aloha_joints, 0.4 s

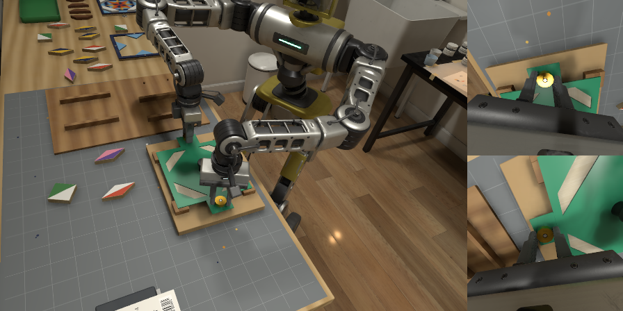R joints 96 35 -101 103 93 -82 -76, 434 -122 58, 0 0 -100, 60 80 0, 29. L joints 84 14 -81 58 81 -93 76, 567 97 58, 0 0 -100, 56 -83 0, 29. Torso joints 371. Base. Camera 1027 354 725, -64 -34 -69, -56 82 12
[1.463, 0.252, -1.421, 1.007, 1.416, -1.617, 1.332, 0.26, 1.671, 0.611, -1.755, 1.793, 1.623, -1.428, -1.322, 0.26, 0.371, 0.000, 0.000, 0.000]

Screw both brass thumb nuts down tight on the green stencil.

[1.483, 0.255, -1.457, 1.008, 1.450, -1.601, 0.355, 0.21, 1.690, 0.607, -1.774, 1.793, 1.636, -1.418, -0.343, 0.21, 0.370, 0.000, 0.000, 0.000]
